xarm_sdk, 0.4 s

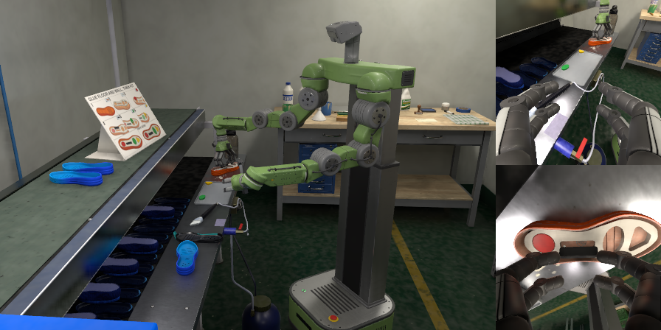R 337 -678 44, -6 16 -99, -93 -36 0, 45, tips 19 -30 131, 18 31 131, -18 28 130, -18 -28 130. L 562 -76 182, -9 -90 -44, -100 10 0, 55, tips 19 36 147, 18 -36 147, -18 -36 146, -18 36 147. Base. Camera 1277 1479 869, -42 -84 -33, -89 45 -1
right.set_servo_cartesian([336.8, -677.7, 44.3, 179.9, 9.9, -68.7])
right.set_gripper_position(301)
right.move_thumb(18.5, -29.9, 131.1)
right.move_index(18.4, 30.8, 131.1)
right.move_middle(-18.4, 28.0, 130.0)
right.move_ring(-18.4, -28.0, 130.2)
left.set_servo_cartesian([562.0, -76.0, 181.7, -179.8, -64.1, -95.7])
left.set_gripper_position(374)
left.move_thumb(18.6, 35.8, 146.7)
left.move_index(18.4, -35.6, 146.7)
left.move_middle(-18.4, -35.7, 146.5)
left.move_ring(-18.4, 36.2, 146.9)
base.move(0.0, 0.0, 0.0)

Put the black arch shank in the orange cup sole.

right.set_servo_cartesian([336.4, -673.6, 53.9, 179.9, 9.9, -68.7])
right.set_gripper_position(201)
right.move_thumb(18.5, -28.4, 130.4)
right.move_index(18.4, 28.1, 130.6)
right.move_middle(-18.4, 27.8, 129.5)
right.move_ring(-18.4, -27.9, 129.8)
left.set_servo_cartesian([562.0, -75.9, 181.7, -179.8, -64.1, -95.7])
left.set_gripper_position(372)
left.move_index(18.4, -35.3, 146.7)
left.move_middle(-18.4, -35.1, 146.5)
left.move_ring(-18.4, 35.9, 146.9)
base.move(0.0, 0.3, 0.0)
